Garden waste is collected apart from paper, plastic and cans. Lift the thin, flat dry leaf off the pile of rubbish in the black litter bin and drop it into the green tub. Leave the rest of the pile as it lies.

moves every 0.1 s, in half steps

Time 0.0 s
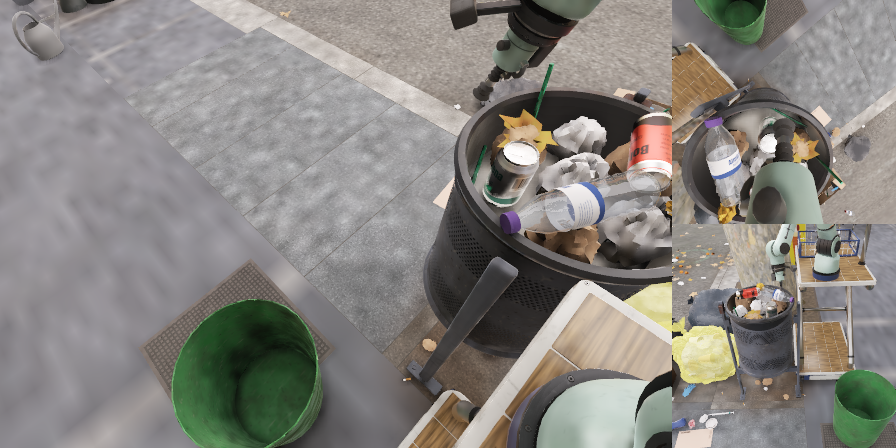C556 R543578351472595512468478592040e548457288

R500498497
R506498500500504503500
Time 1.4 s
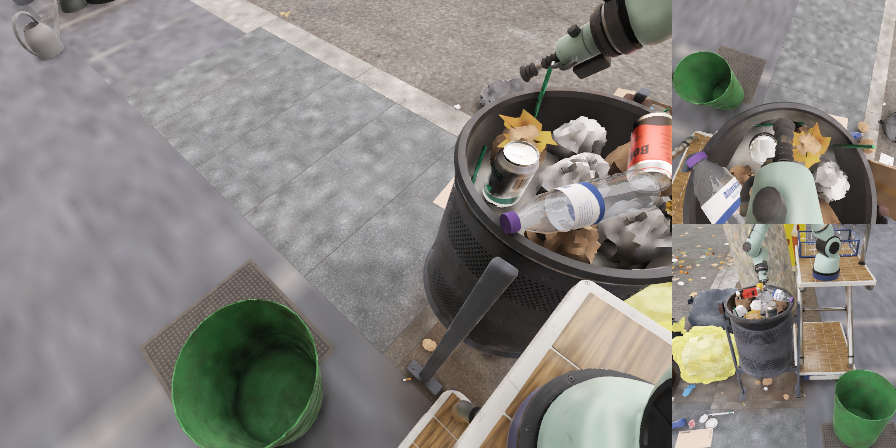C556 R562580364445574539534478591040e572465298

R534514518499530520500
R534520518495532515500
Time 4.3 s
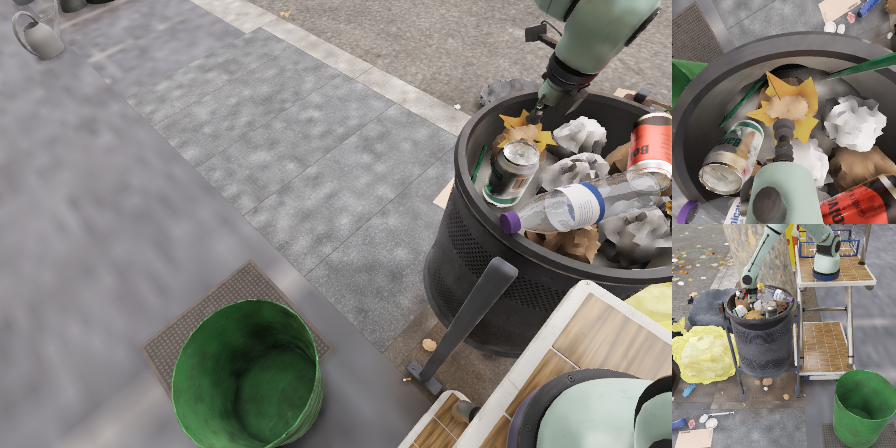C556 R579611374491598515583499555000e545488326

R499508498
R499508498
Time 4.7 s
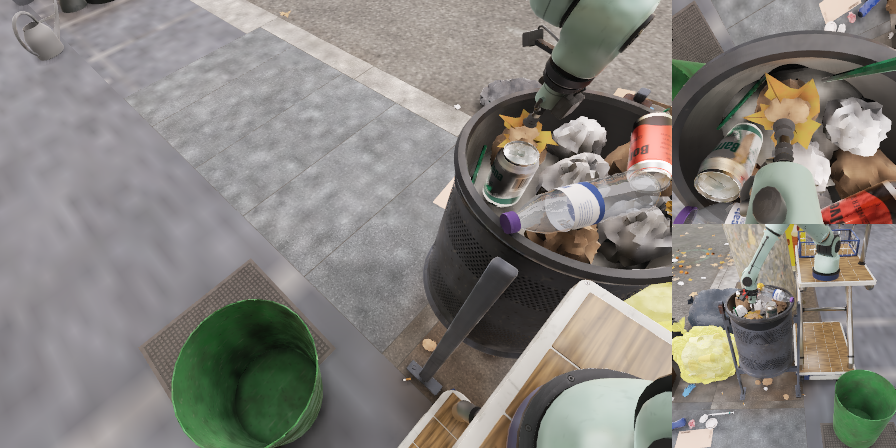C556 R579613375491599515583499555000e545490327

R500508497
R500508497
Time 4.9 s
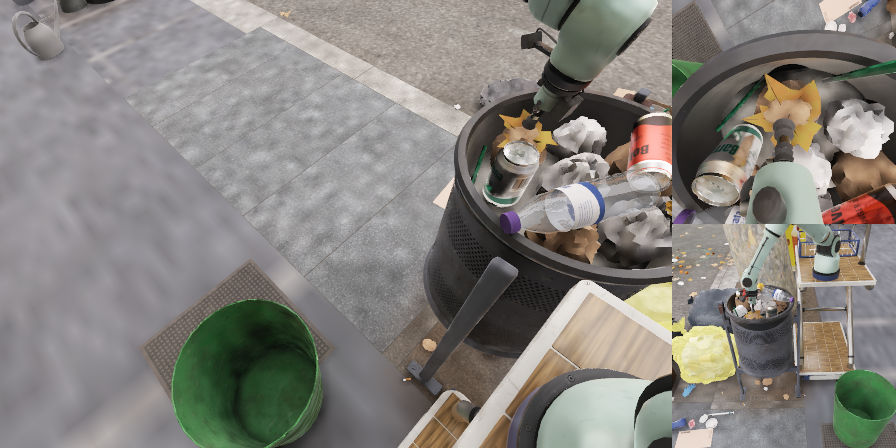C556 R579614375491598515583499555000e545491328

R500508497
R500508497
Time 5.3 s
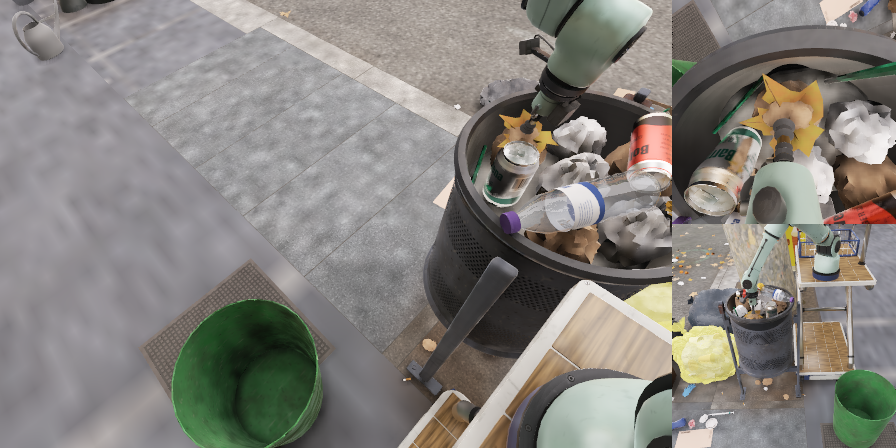C556 R579617375491599515583500555000e546492329

R499506498
R499508498
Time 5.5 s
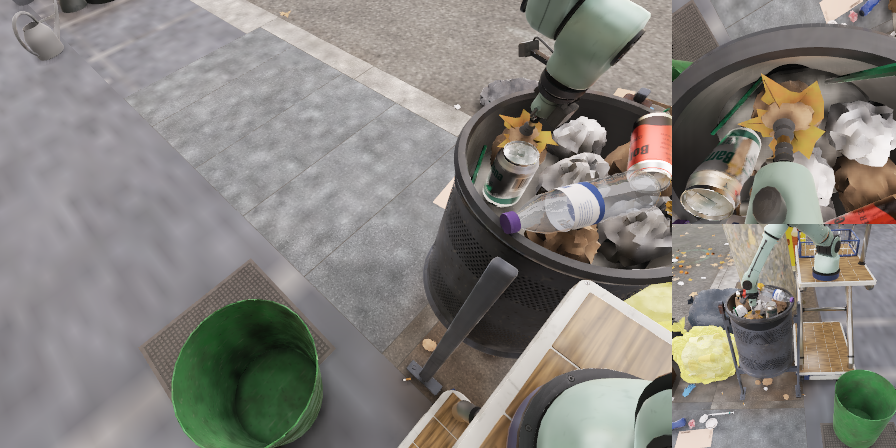C556 R579618375491598515583499555000e546493329

R500508497
R500496497
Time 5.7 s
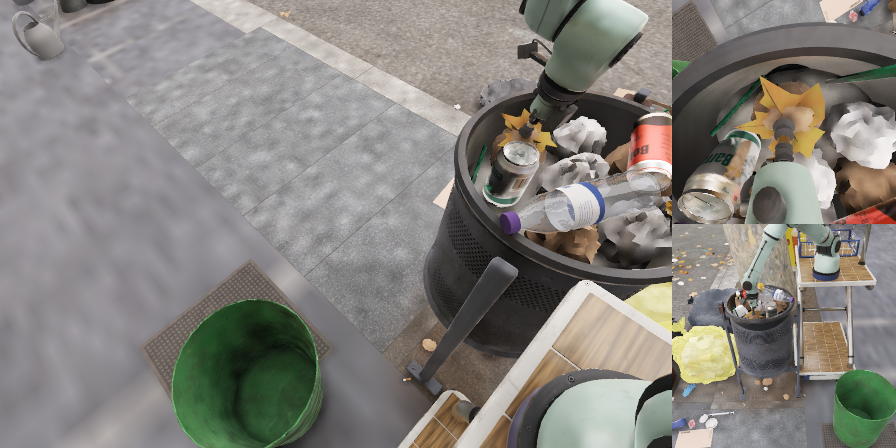C556 R579618375491598515583499555000e546493330

hold
hold
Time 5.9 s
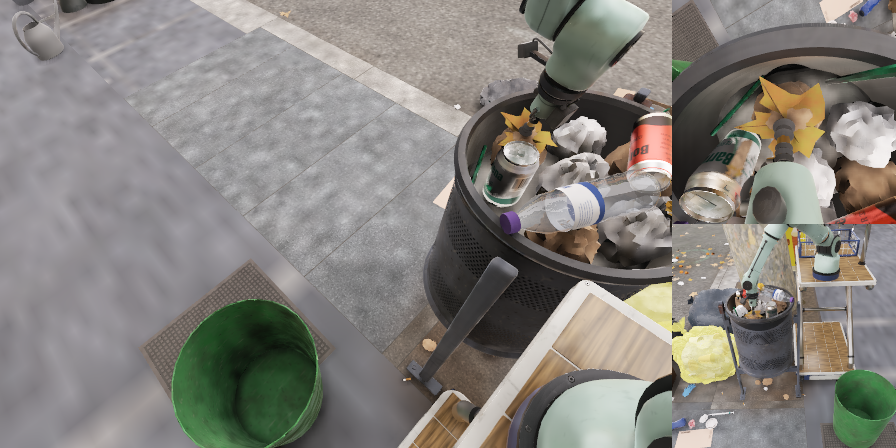C556 R578618375491598515583499555000e546493329

hold
hold
hold
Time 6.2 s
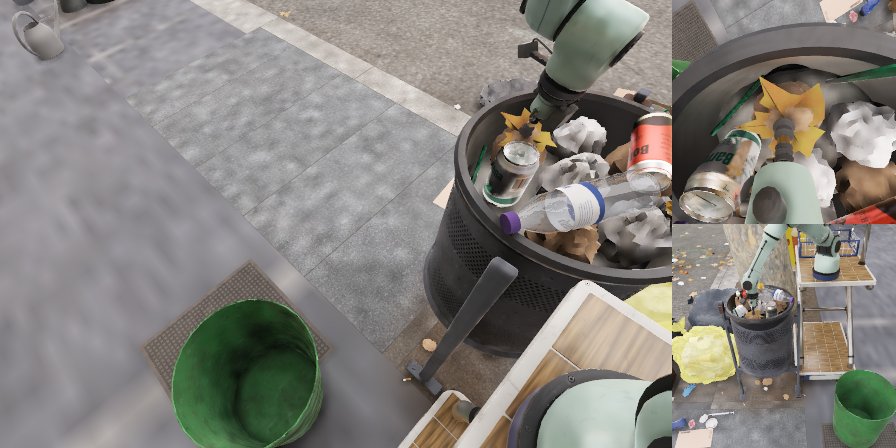C556 R579618374491598515583499555000e546493329

R500478497
R500456497
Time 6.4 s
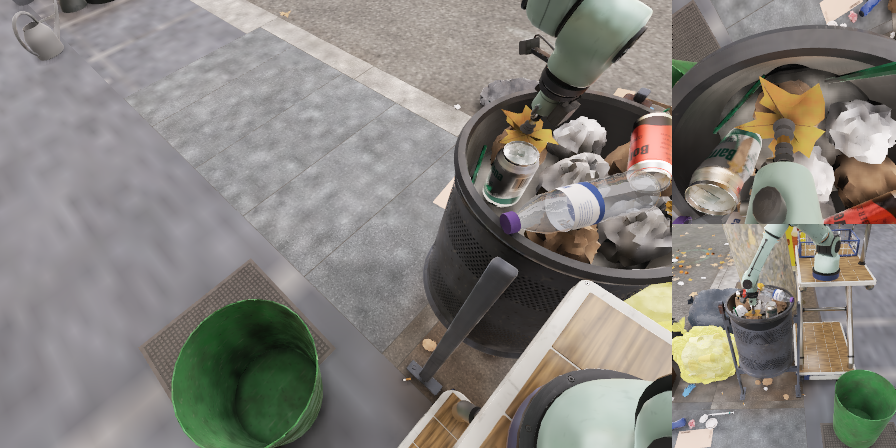C556 R578615374491598515583499555000e546492328

R500432500501500502500
R499416498503500503500
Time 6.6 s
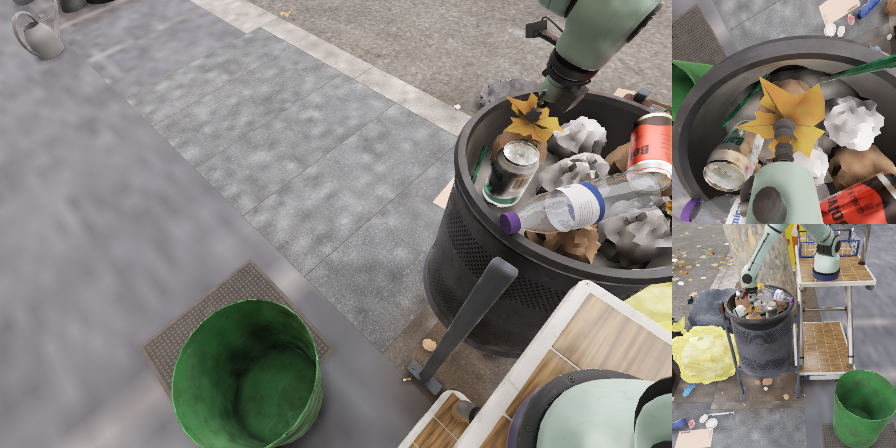C556 R578607375490598516583500555000e545487325

R495402497509500508500
R488396495516498515500
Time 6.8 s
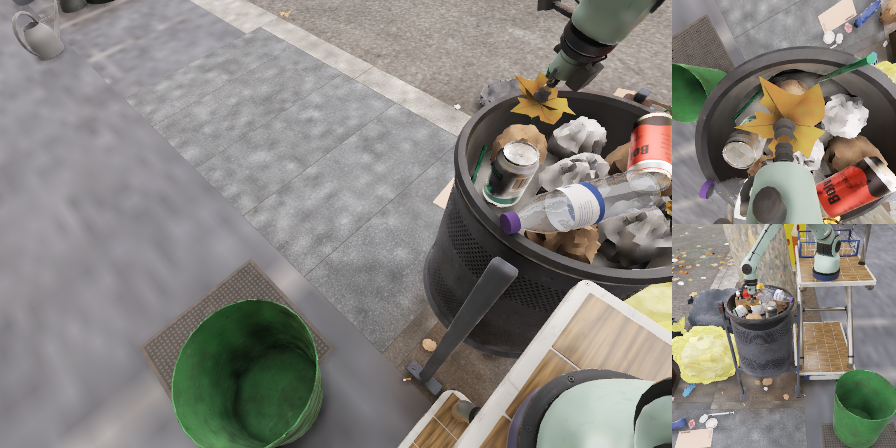C556 R577596374487597520583500555000e545480319

R471400488520496520500
R450410482521496524500
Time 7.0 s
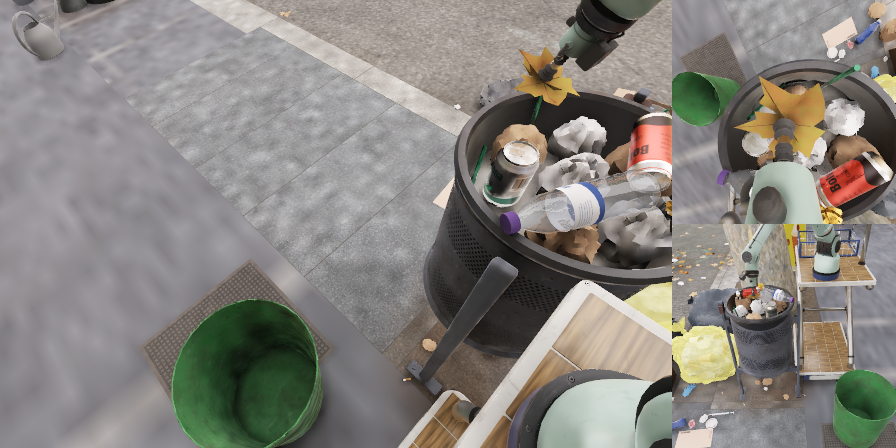C556 R573586373479594527582502557000e548472311

R431432475522496529500
R416454473522496531500
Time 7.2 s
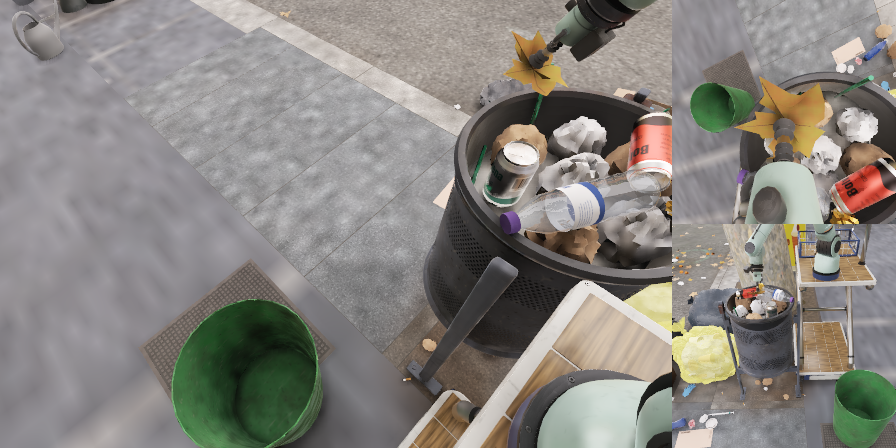C556 R567580371471590533581506558000e551466303

R409474471520496533500
R406488468516494534500
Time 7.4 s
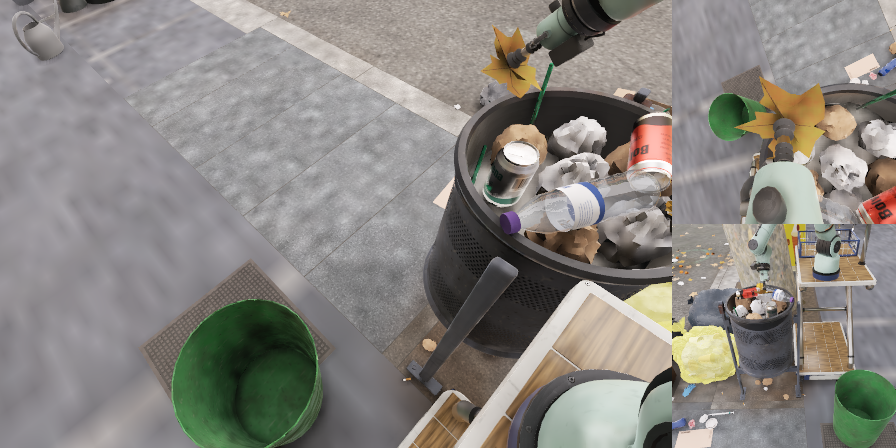C556 R555577367457581540579512560000e554462298

R403496465513492534500
R399502463510490533500
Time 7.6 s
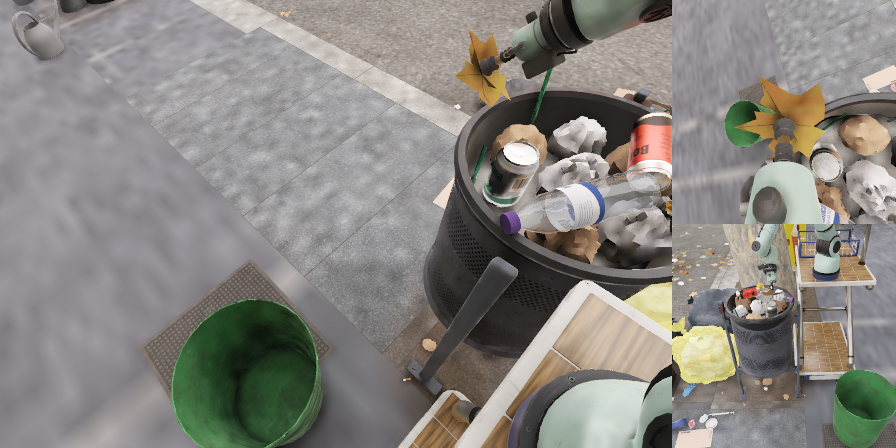C556 R544576363447573542575519563000e556462296

R401506462505490530500
R399512460498490525500
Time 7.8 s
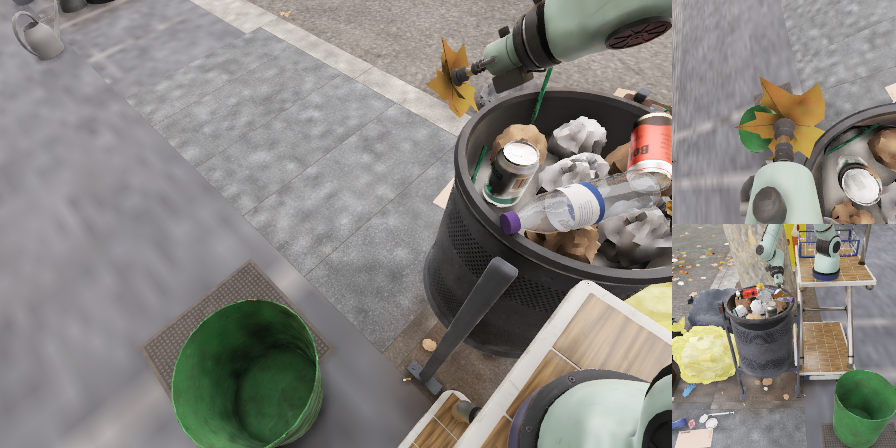C556 R536577360439568541572524565000e557462297

R401522459493488517500
R405530458492488509500
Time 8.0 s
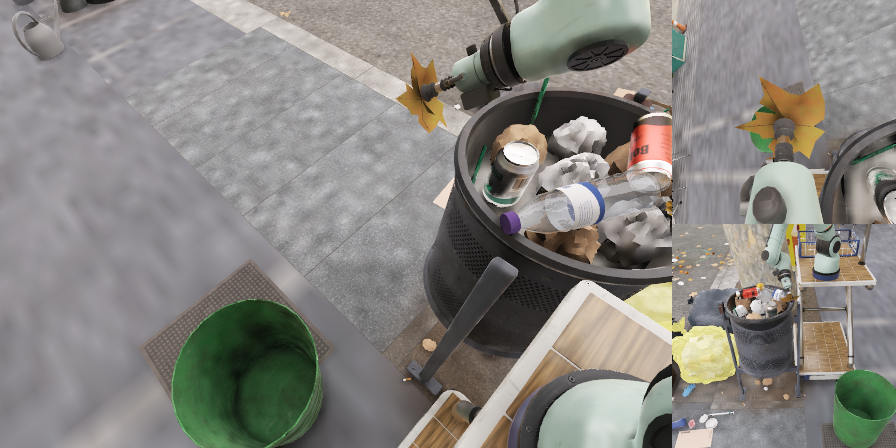C556 R523580354432565536566531568000e555463299

R408538458491490505500
R411546458491490505500
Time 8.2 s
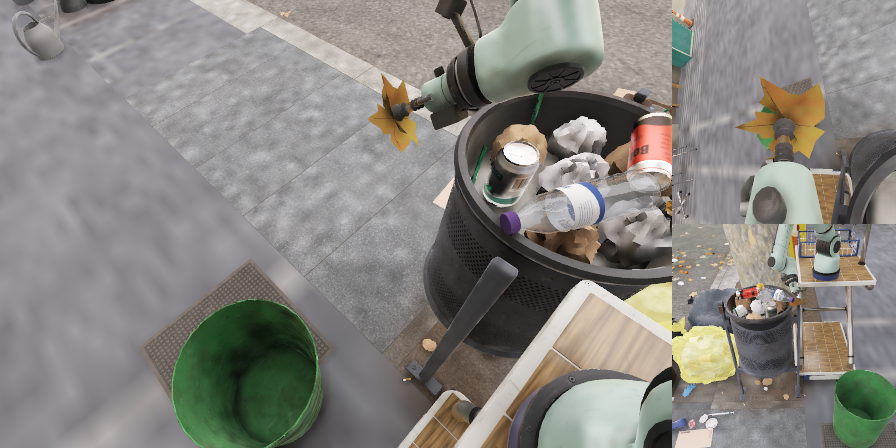C556 R513585350430564531563535570000e552465302

R415552460493488504500
R419560461493488501500
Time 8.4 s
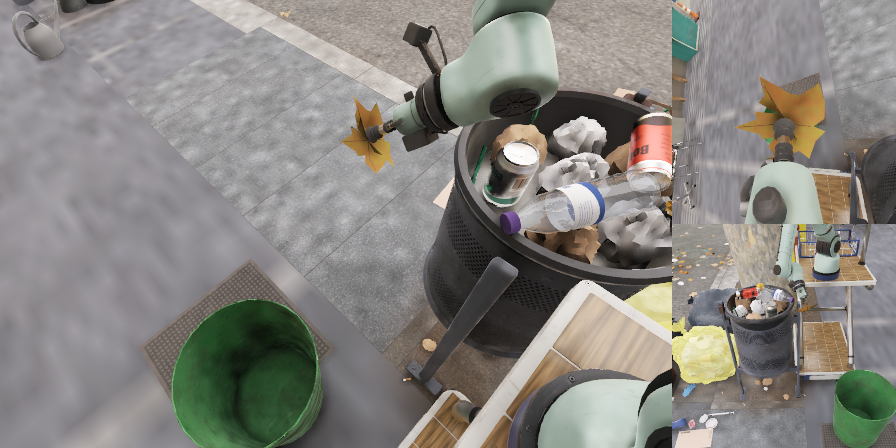C556 R504591345428564526559537571000e549469307

R425566462494490500500
R429570464496490501500
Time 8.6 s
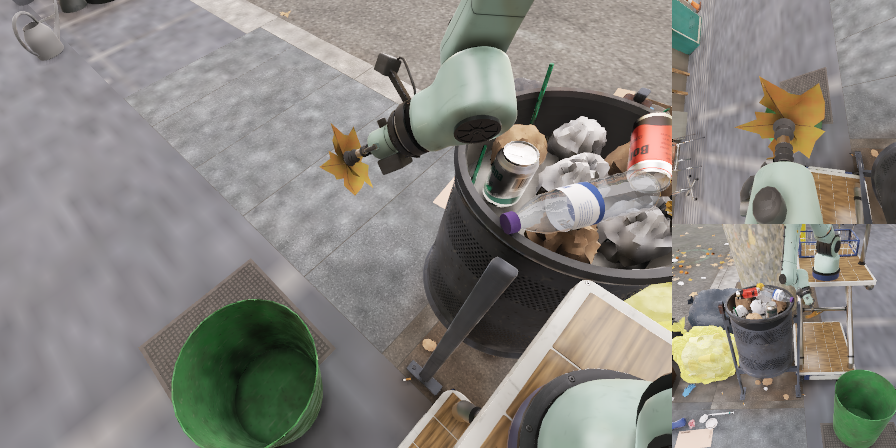C556 R497597342427565523557539572000e545475314

R436576466497490500500
R439580466499492498500
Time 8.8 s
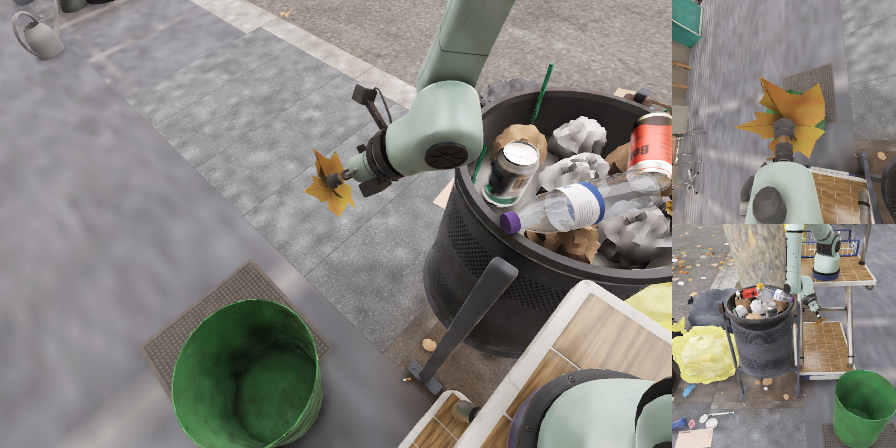C556 R488608338427565518554540574000e540482320

R440582467499492498500
R441582469499490498500
